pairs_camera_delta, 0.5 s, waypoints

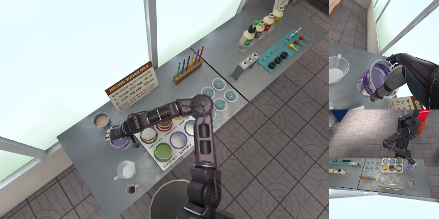R -212 141 897, -2 38 92, -100 6 -5, 81, tips 11 -7 104, 18 97 100, 2 90 103, -13 86 101, -24 95 80. Base. Camera 1186, 2 -38 -93

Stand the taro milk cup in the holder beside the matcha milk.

position x=+190 y=-39 z=-22 rotation rx=+0.0 ry=-1.1 rz=-3.5 grip=-7 thumb thumb_x=-2 thumb_y=+14 thumb_z=+2 index index_x=+0 index_y=+0 index_z=+0 middle middle_x=+1 middle_y=-9 middle_z=+1 ring ring_x=+1 ring_y=-9 ring_z=+1 little little_x=+1 little_y=+1 little_z=-1 | base forward=+0 left=+0 turn_left=+0.0
